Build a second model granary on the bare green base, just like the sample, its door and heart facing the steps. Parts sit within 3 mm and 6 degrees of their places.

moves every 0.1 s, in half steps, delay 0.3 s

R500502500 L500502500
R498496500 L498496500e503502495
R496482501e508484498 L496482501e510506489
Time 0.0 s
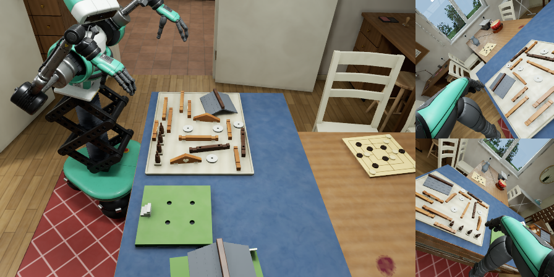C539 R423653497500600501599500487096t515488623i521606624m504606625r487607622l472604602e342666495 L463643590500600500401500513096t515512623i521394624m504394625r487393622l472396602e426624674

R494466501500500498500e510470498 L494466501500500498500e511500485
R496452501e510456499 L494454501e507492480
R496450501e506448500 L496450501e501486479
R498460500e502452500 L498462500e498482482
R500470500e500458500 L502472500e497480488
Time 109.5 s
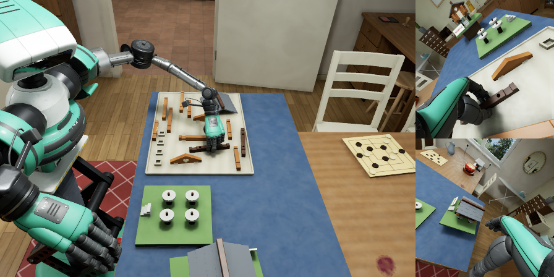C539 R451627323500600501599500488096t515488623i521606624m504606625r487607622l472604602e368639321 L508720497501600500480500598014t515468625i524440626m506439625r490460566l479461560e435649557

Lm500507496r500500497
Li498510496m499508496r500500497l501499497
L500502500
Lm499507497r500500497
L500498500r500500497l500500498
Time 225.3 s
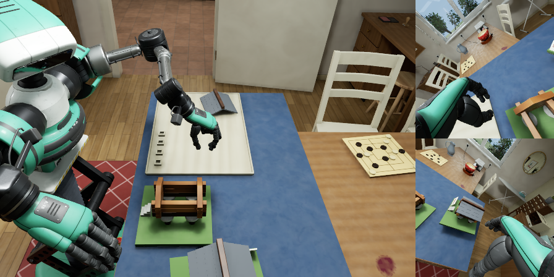C539 R451627324500600501599500488096t515488623i521606624m504606625r487607622l472604602e368639321 L503668446500600499401500489024t515472625i524433626m507434626r490460566l479461559e453624530

L513518631500496502500
L515520630502496501500
L515522630502496500500e433518571
L514526628500496500500e431516563
L514526628500496500500
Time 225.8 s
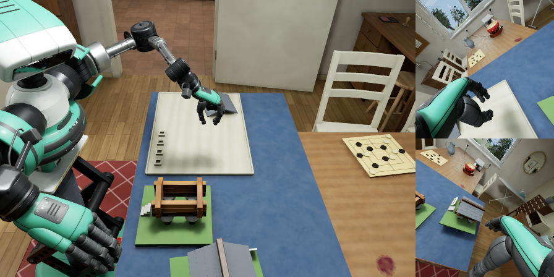C539 R451627324500600501599500488096t515488623i521606624m504606625r487607622l472604602e368639321 L507670481500600499401500486024t515472625i524433626m507434626r490460566l479461559e438629555

L514530628500496500500
L514532628500496500500
L514534628500496500500
L514536627502496500500
L512538627502496500500
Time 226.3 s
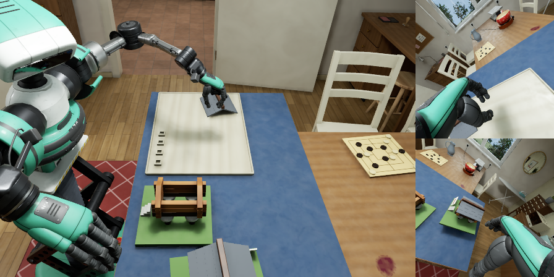C539 R451627323500600501599500488096t515488623i521606624m504606625r487607622l472604602e368639321 L511677515500600499402500482024t515472625i524433626m507434626r490460566l479461559e420635568

L511540625500496500500
L513544625500496500500
L514550622
L513556614501496498500
L510558605
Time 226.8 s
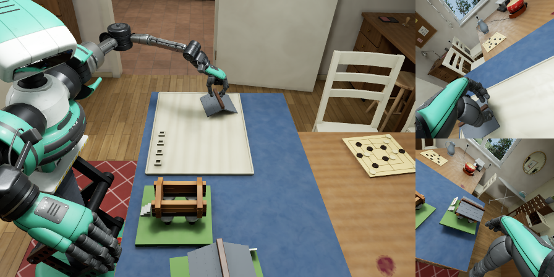C539 R451627323500600501599500488096t515488623i521606624m504606625r487607622l472604602e368639321 L515685545500600499402500479024t515472625i524433626m507434626r490460566l479461559e411638573

L509558582500496500500
L506556556500498500500
L503546530e508500498
L502532510e506496499
L502518500
